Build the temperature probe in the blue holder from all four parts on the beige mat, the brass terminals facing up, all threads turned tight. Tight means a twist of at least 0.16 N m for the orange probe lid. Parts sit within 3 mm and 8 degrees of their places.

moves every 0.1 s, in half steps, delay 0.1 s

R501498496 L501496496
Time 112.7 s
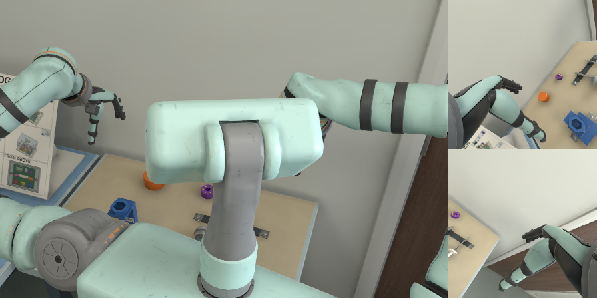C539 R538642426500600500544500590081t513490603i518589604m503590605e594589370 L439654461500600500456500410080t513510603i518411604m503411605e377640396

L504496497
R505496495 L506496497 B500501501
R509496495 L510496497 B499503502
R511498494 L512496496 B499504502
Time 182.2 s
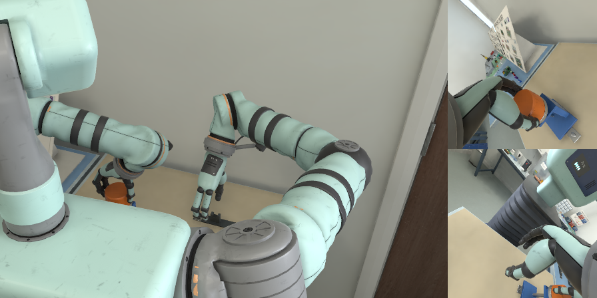C539 R494683434498600500454499411050t512508605i518570605m503570606e547628400 L441693451500600498591500458049t513492605i518430606m504431605e393627439

L500496498502536500500
hold
L500496498
hold
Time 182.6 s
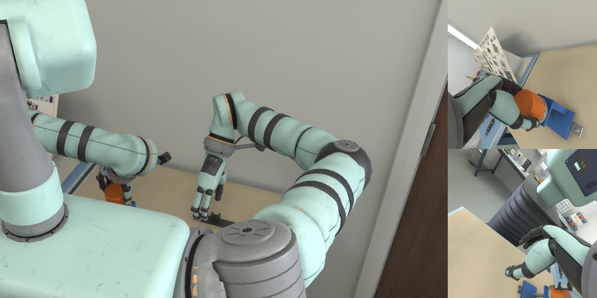C539 R494683434498600500454499411050t512508605i518570605m503570606e547628400 L441693451499600499574500433049t513492605i518430606m504431605e387634437

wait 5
L498494498t500490499i500506499m500503499
L498494498500498500500t501500500i500501500m500501500
L500496498500490500500t500501500i500499500m500499500
L500496498502480500500t500501500i500498500m500498500
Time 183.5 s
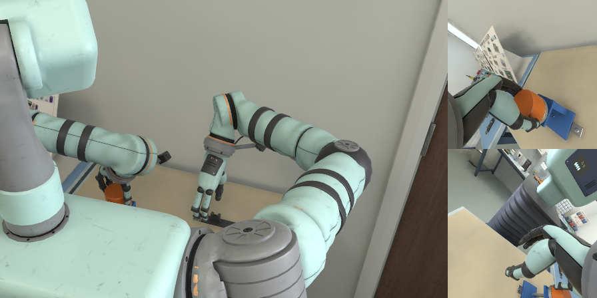C539 R494683434498600500454499411050t512508605i518570605m503570606e547628400 L441693451500600499575500434051t513494605i518430605m504431605e387634437

L500496498502464500500t500501500i500497500m500497500
L500496498500444500500t500502500i500497500m500497500
L500496498500422500500t500505500i500495500m500494500
L500496498500408500500t500505500
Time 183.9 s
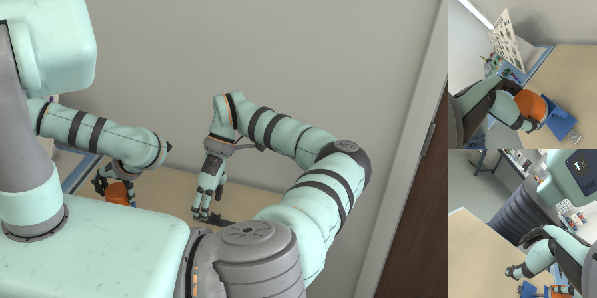C539 R494683433498600500454499411050t512508605i518570605m503570606e547628400 L441693451500600500593500463056t513496605i518427606m504428605e392628439

L498494500500402500500t500502500e533476503
L498494498500400500500
L498496498500402500500
L498498498500402500500
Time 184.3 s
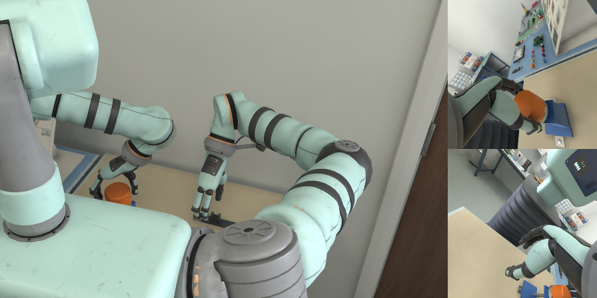C539 R494683434498600500454499411050t512508605i518570605m503570606e547628400 L441693451500600500593500537063t513499605i518423605m504423605e399621440

L497496496500402498500
L497496496500402498500
L498498498500402498500
L497498496500402498500
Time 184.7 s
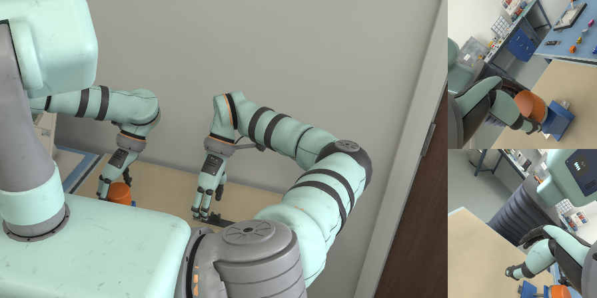C539 R494683434498600500454499411050t512508605i518570605m503570606e547628400 L441693451500600500543500590063t513499605i518423605m504423605e396620440

L497498496500402498500
L497498496500402498500e428500492
L497498496500400498500
L497498496500400498500
